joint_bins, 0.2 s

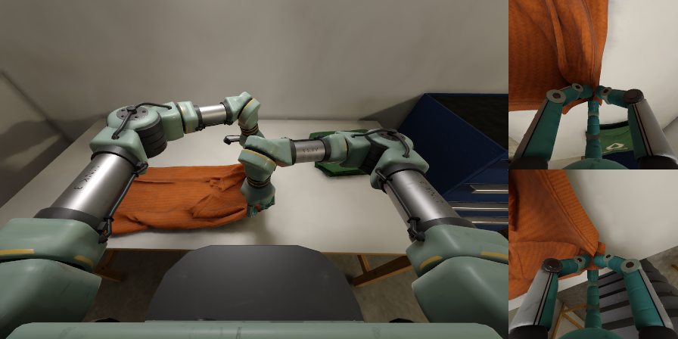R joints 80 16 -88 117 -139 114 33, 384 -9 892, 3 1 -100, -86 -50 -3, 5, tips 0 -12 145, 8 3 142, -10 5 143. L joints 89 9 -99 67 -113 84 64, 610 -7 891, 12 -14 -98, 87 49 3, 2, tips 0 10 144, 8 -4 143, -7 -4 143. Torso joints 354. Base. Head 0 48. Camera 106 0 1387, 67 0 -75, 0 -100 0

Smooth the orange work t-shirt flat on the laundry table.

124 134 123 130 125 124 127 13 128 128 128 128 128 128 128 128 128 123 120 127 118 128 125 127 17 128 128 128 128 128 128 128 128 128 128 128 128 128 128 128
